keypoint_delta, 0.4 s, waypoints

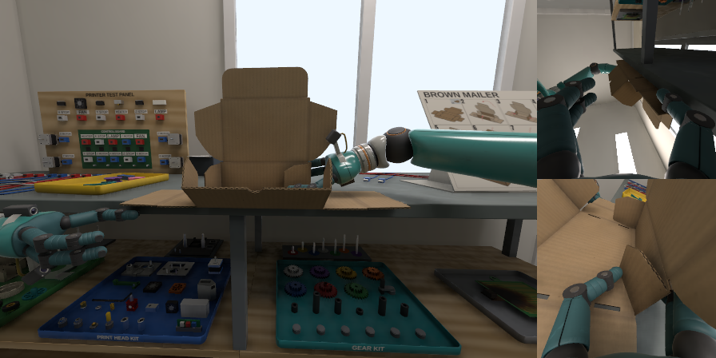R 52 78 455, -92 38 10, -4 -34 94, 24, tips 0 -14 144, 12 31 148, -12 23 147. L -248 123 314, 99 0 16, -16 -9 98, 86, tips 0 52 146, 12 -51 147, -12 -51 147. Base. Head 2 8. Camera 897, 0 14 99, 100 0 0

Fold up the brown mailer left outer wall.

R501510500501499512502509485t500497501i500492499m500494499 L519452507502503494499508503t500500500i500500500m500500500 B500500500 E500500
